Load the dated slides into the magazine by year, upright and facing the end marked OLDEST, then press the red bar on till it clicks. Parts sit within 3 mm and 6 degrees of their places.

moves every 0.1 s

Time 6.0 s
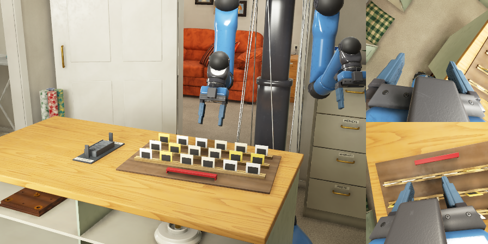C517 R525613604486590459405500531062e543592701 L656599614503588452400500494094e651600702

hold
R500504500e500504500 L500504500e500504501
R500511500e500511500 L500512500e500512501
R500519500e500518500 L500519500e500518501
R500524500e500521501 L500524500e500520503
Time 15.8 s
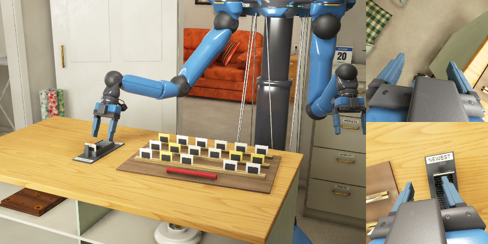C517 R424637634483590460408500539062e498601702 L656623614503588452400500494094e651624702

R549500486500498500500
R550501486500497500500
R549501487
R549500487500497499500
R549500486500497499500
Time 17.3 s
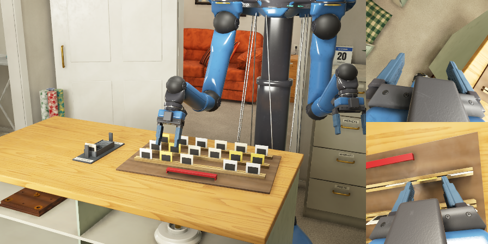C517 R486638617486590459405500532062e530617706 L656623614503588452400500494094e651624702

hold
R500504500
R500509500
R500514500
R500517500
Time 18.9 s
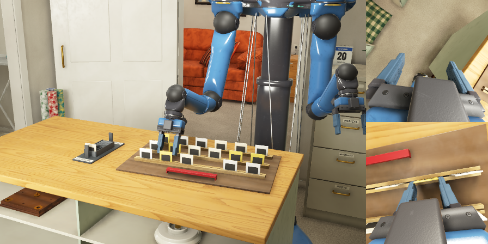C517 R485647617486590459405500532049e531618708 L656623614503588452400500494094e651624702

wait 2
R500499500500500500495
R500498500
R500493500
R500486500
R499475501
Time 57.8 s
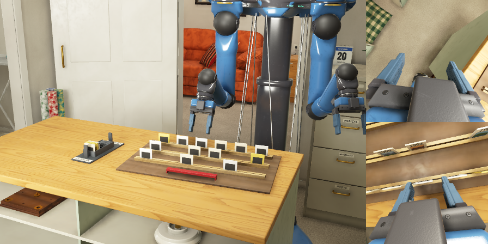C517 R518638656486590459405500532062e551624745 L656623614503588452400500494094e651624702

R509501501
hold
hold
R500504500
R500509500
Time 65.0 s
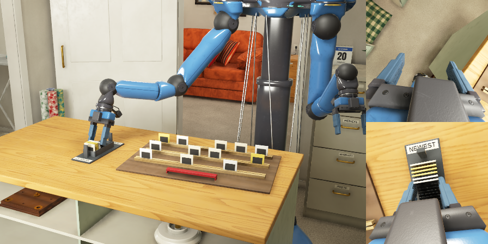C517 R413647645482590461409500542049e494600707 L656623614503588452400500494094e651624702

hold
hold
R500496500
R500490500
R502483500
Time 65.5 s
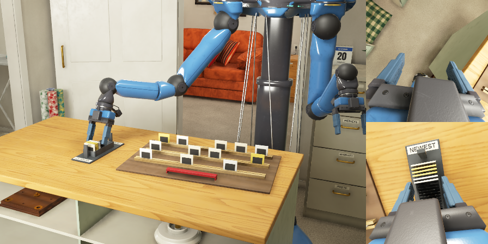C517 R413646645482590461409500542062e493599707 L656623614503588452400500494094e651624702

R505476500
R516478499
R532487498
R544496497
R550500497
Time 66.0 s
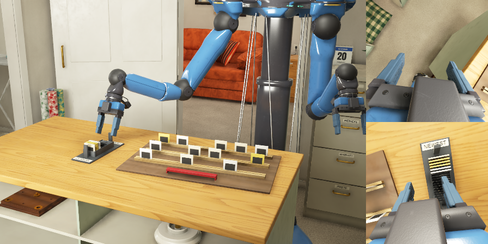C517 R426637644482590461409500542062e502606708 L656623614503588452400500494094e651624702

R553501497500499500500
R554501496
R554501496500499499500
R554501497
R554500496500498500500
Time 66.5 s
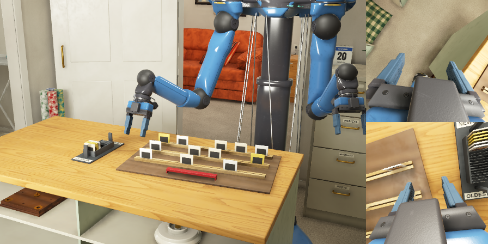C517 R455637643482590460409500541062e521617714 L656623614503588452400500494094e651624702

R554500496
R554501497500498499500
R554501497500498499500
R554501496
R554500496500498500500
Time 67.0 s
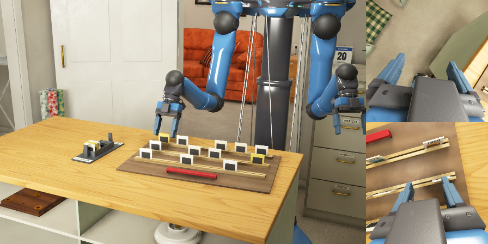C517 R485637641483590460408500538062e536622721 L656623614503588452400500494094e651624702

R553500497
R553500497500498499500
R553501497500498499500
R553501496500498499500
R553500496
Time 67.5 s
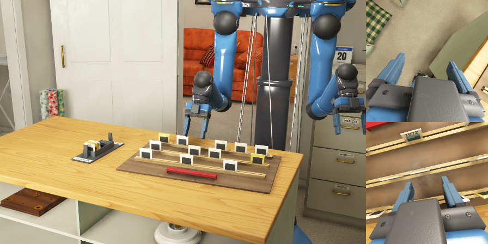C517 R511637640484590459407500536062e545624729 L656623614503588452400500494094e651624702

R553500497500498500500
R553500496
R553500496
R553500496500499499500
R553500496500498499500
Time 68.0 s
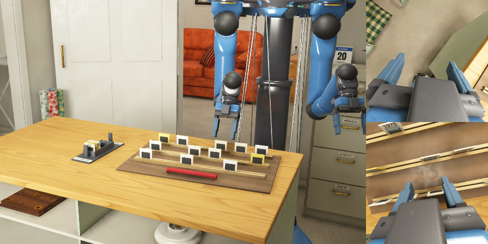C517 R543637638485590459406499534062e548624731 L656623614503588452400500494094e651624702

R553501496
R553502497
R551502497
R547502497
R537502497
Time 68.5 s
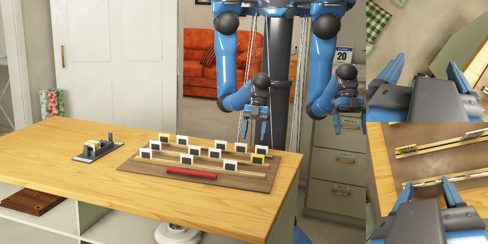C517 R572638637485590459405499533062e553623726 L656623614503588452400500494094e651624702

R524501498
R512500499
R504500500
R501500500
hold
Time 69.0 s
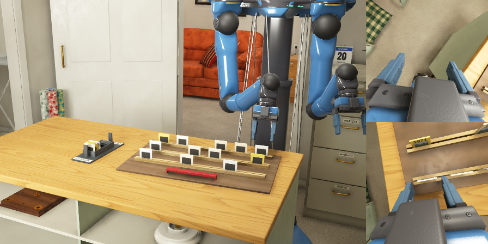C517 R578638636486590459405500532062e555623723 L656623614503588452400500494094e651624702

R500500500500499500500
hold
hold
hold
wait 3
R500503501
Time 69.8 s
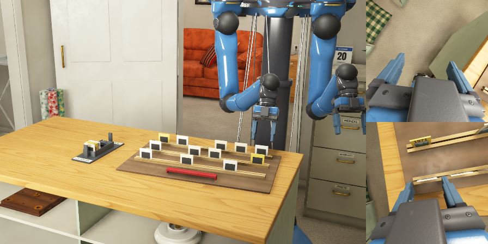C517 R578638636486590459405500532062e555623723 L656623614503588452400500494094e651624702

R500508501
R500514500
R500518500
R500515500
R500509500
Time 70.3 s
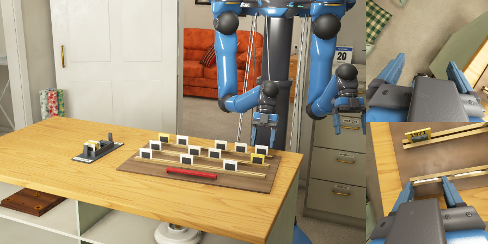C517 R578646636486590459405500532062e553623726 L656623614503588452400500494094e651624702

R500504501
hold
R500500500
hold
R500500500500500500483
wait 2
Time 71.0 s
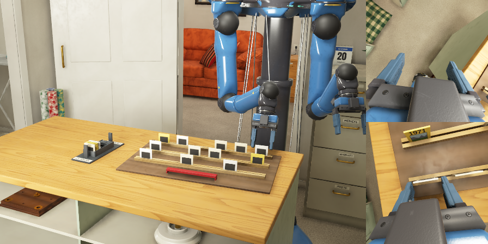C517 R578647636486590459405500532061e553623727 L656623614503588452400500494094e651624702

hold
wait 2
R500499500500500500495
R500498500
R500497500
R500492500
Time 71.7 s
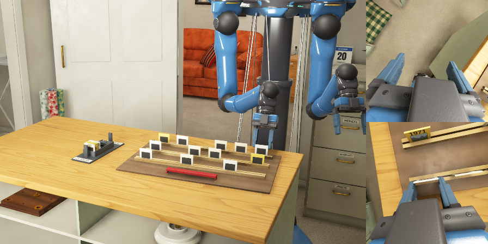C517 R578646636486590459405500532049e553623727 L656623614503588452400500494094e651624702

R500485500
R498474500
R493466501
R478471502
R463482502
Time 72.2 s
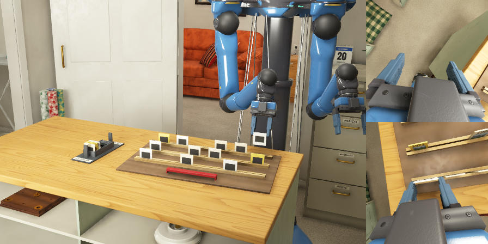C517 R574633637486590459405500531049e554623723 L656623614503588452400500494094e651624702

R453492503500501500500
R448498504
R447500504500501499500
R448500504499501499500
R448500504499501500500
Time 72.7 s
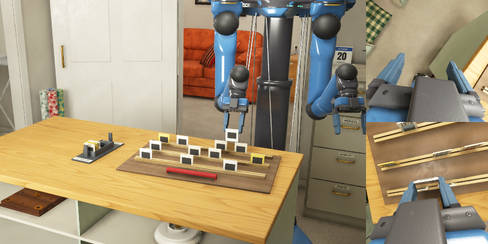C517 R549631638488590459405502532049e549624728 L656623614503588452400500494094e651624702

R447500504500502500500
R447500504500502499500
R447500503499502499500
R447500503499502499500
R447500504499502499500
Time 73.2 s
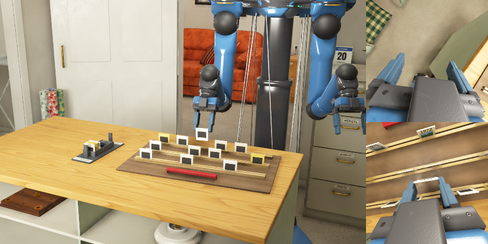C517 R517631640489590458407505535049e545623727 L656623614503588452400500494094e651624702

R447500504
R447499504499502499500
R447499503
R447500503500502499500
R447500504500502498500
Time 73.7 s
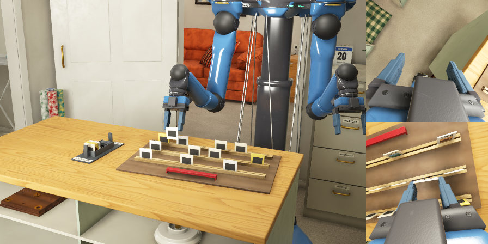C517 R488631642490590457408508538049e535622720 L656623614503588452400500494094e651624702

R447500504
R447499504499501499500
R448499504499502499500
R447499504499502499500
R448499503
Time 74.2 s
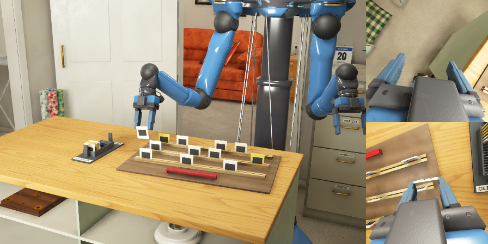C517 R458631644492590456409512540049e518616713 L656623614503588452400500494094e651624702

R447500504500501500500
R447500504499502500500
R447499504
R448499504500501500500
R452500503
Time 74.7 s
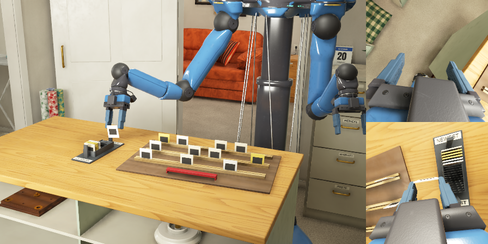C517 R429631646493589455410513541049e499604709 L656623614503588452400500494094e651624702

R459501503
R472503502
R484504501
R494503499
hold
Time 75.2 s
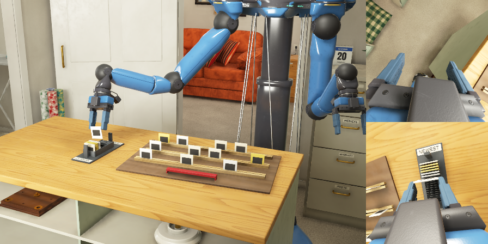C517 R415633646492589456410513541049e490596708 L656623614503588452400500494094e651624702

hold
hold
hold
R499506501
R497512502
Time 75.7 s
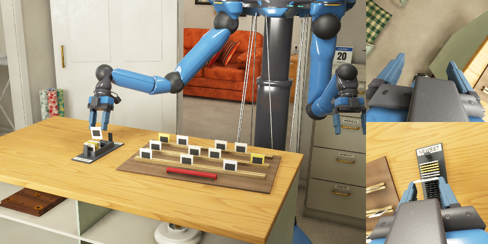C517 R415634646492589456410513541049e490597708 L656623614503588452400500494094e651624702

R497515502
R496515502
R496515502
R497513502500500501500
R500512500502500505500
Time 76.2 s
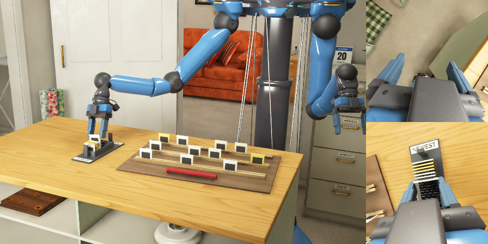C517 R413642647492589456410512541049e489597708 L656623614503588452400500494094e651624702

R503512499504500509500
R503511499504500509500
R502509499503500505500
R501505500501500502500
R500502500
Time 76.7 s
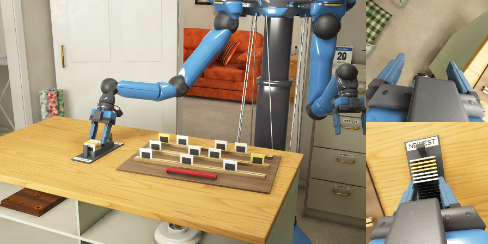C517 R414647647482590460409500541049e495601708 L656623614503588452400500494094e651624702

hold
hold
R500500500500500500513
hold
hold
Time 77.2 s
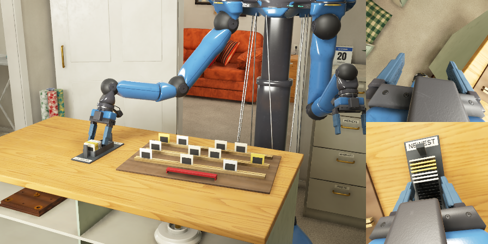C517 R414647647482590460409500541062e495601708 L656623614503588452400500494094e651624702

hold
R501498500
R501493500
R501486501
R504478501
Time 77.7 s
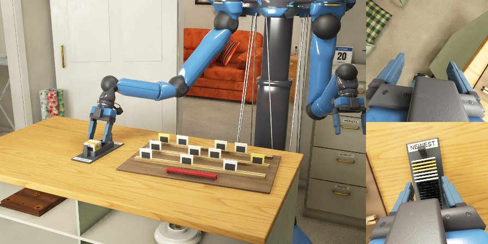C517 R414644647482590460409500541062e495601708 L656623614503588452400500494094e651624702

R511475502
R527483504
R541493507
R550499509500498500500
R554500509
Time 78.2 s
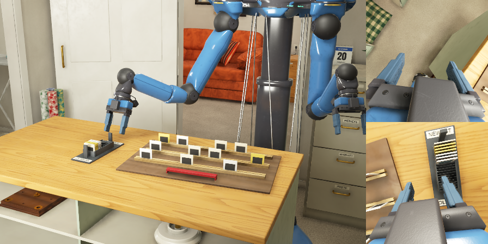C517 R434637651482590460408499540062e506610712 L656623614503588452400500494094e651624702

R556501509500497499500
R556501509500497499500
R556501508500497499500
R556501509501497499500
R555500509500497499500
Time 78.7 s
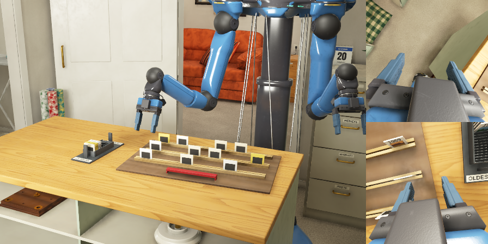C517 R464637656484590460407499536062e528620722 L656623614503588452400500494094e651624702

R555500509500497499500
R556501509500497499500
R555502509500497500500
R551503509
R545503508500499499500
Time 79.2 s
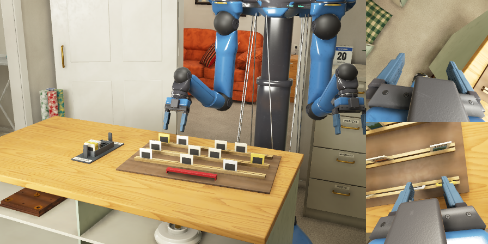C517 R493637661485590459405499532062e547624735 L656623614503588452400500494094e651624702

R533503505
R520502503
R509501501
hold
hold
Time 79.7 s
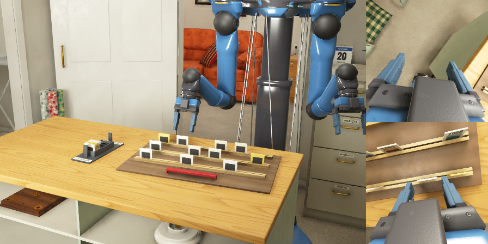C517 R501638662486590459405500532062e552624742 L656623614503588452400500494094e651624702

R500500500
hold
R500504500
R500509500
R500514500
R500518501
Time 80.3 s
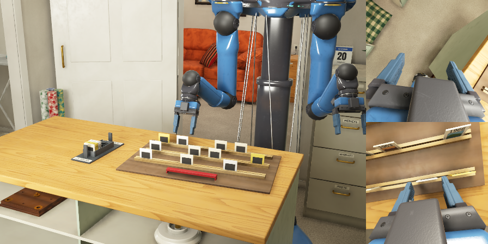C517 R501641662486590459405500532062e553624743 L656623614503588452400500494094e651624702

R501515501
R501510500
R500504500
hold
R500500500
hold
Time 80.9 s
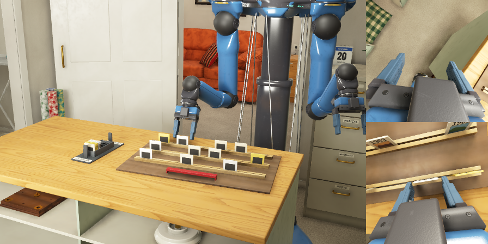C517 R501647662486590459405500532062e554624745 L656623614503588452400500494094e651624702

R500500500500500500483
hold
hold
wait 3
R500500500500500500495
R500499500
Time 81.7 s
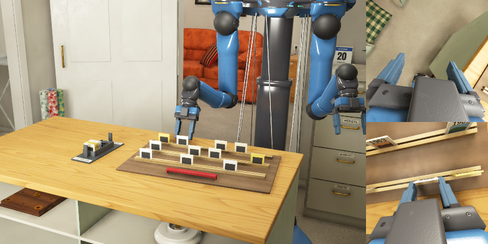C517 R501647662486590459405500532049e554624745 L656623614503588452400500494094e651624702

R500497500
R500490500
R499482500
R496471500
R491465499
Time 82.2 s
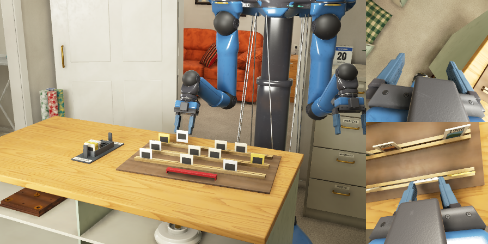C517 R500639662486590459405500532049e552624742 L656623614503588452400500494094e651624702

R475473496
R459485493500501499500
R449494492500502498500
R446498491499502498500
R446500491499503498500
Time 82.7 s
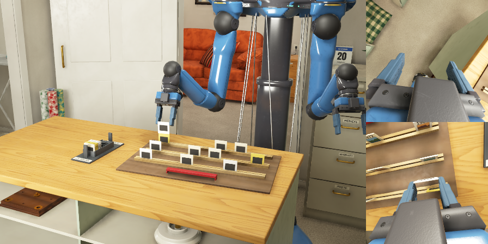C517 R478631658488590458406503534049e536623726 L656623614503588452400500494094e651624702

R446500492499503498500
R446499492498503497500
R446499491498503497500
R446500491499503498500
R446500491499504498500
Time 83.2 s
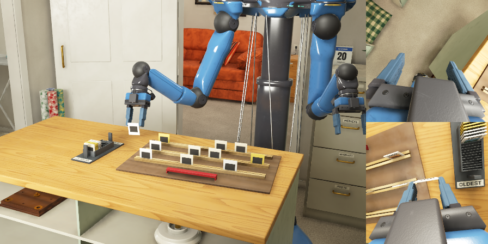C517 R448631653491590457408510538049e514615716 L656623614503588452400500494094e651624702

R446500491498503498500
R447500492498502498500
R450500493
R455501493
R469503494500501501500
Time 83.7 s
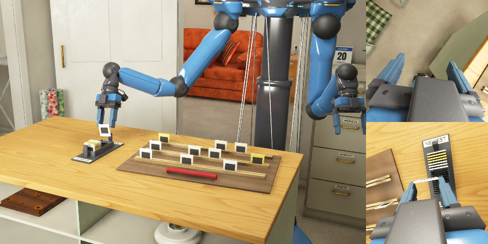C517 R423631649493589455410514541049e493600710 L656623614503588452400500494094e651624702

R483505497
R494505499
R499501499
hold
hold
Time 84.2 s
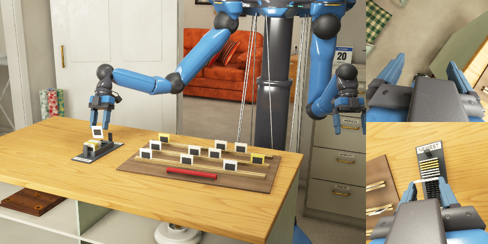C517 R416632648492589455410513542049e490598709 L656623614503588452400500494094e651624702

hold
R499506501
R497512501
R497515502
R497515502
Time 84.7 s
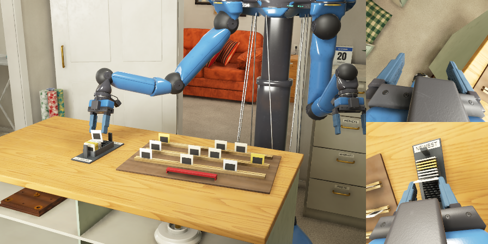C517 R415638649492589455410513542049e490598709 L656623614503588452400500494094e651624702

R496515502
R497514502501500501500
R500512500503500505500
R503512499504500509500
R503511499504500509500
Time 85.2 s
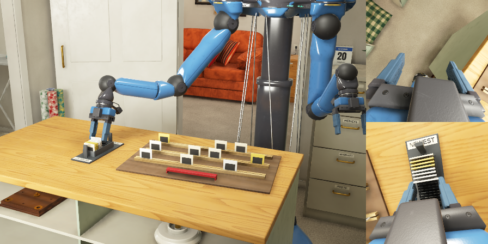C517 R414645649485590459409504542049e493600709 L656623614503588452400500494094e651624702

R502510499502500505500
R501505500501500502500
hold
R500500500
hold
R500500500500500500513
hold
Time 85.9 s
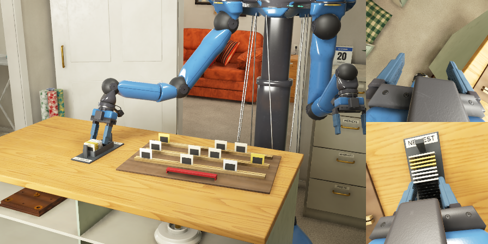C517 R415647648482590461409500542049e496602709 L656623614503588452400500494094e651624702

hold
hold
hold
hold
R500498500
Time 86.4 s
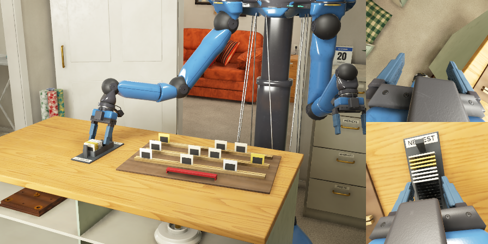C517 R415647648482590461409500542062e496602709 L656623614503588452400500494094e651624702

R500493500
R501486500
R504478499
R511474496
R526483489
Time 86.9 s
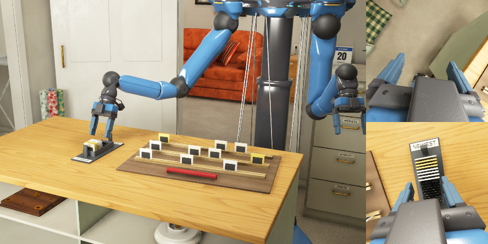C517 R417638648482590460409500542062e496602709 L656623614503588452400500494094e651624702

R540494483
R548499480 L501500500
R551500479500499500500
R553501479500498500500
R552500479
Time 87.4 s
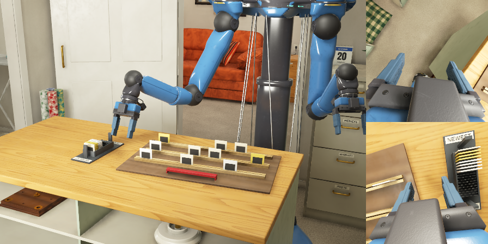C517 R440637638482590460409499541062e512611708 L656623614503588452400500494094e651624702

R552500479500498499500
R552500479
R552501479500498500500
R552500479500498500500
R552500479500498499500
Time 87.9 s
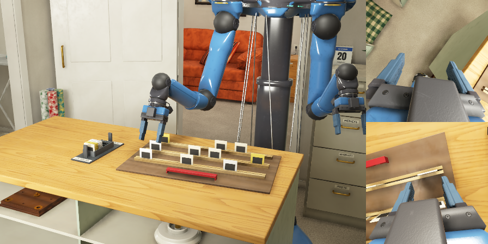C517 R472637626483590460408499538062e526616708 L656623614503588452400500494094e651624702

R552500479500497499500
R551500479
R551500479500498500500
R552500479500498500500
R552500479500498500500
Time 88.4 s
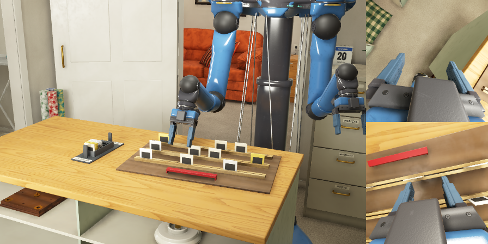C517 R500637615484590460406499535062e536618706 L656623614503588452400500494094e651624702

R552500479
R552499479499498499500
R552500479
R551501480
R548502481500499500500
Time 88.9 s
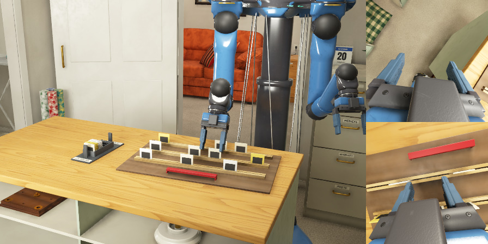C517 R529637603486590459405500533062e545616701 L656623614503588452400500494094e651624702

R542502483
R531502488
R518501493
R508500497
hold
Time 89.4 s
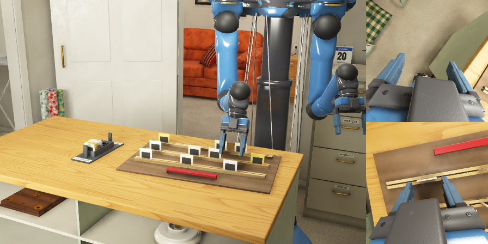C517 R544638598486590459405500532062e549615696 L656623614503588452400500494094e651624702

hold
hold
R500504500
R500509500
R500514500
